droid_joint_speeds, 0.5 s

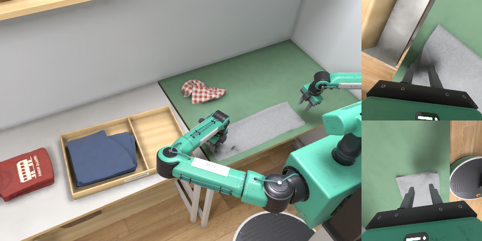R joints 108 68 -115 122 -95 73 -36, 503 -331 883, 14 3 -99, -99 0 -14, 40. L joints 87 46 -102 113 83 -78 89, 518 197 806, -1 0 -100, 37 -93 0, 37. Torso joints 556. Base. Camera -262 820 2166, 57 -30 -76, -45 -90 3

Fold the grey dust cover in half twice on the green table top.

[0.00, 0.00, 0.00, 0.00, 0.00, 0.00, 0.00, 0.64, -0.04, 0.00, -0.01, 0.01, -0.06, 0.03, 0.08, 0.67, 0.000, 0.000, 0.000, 0.000]
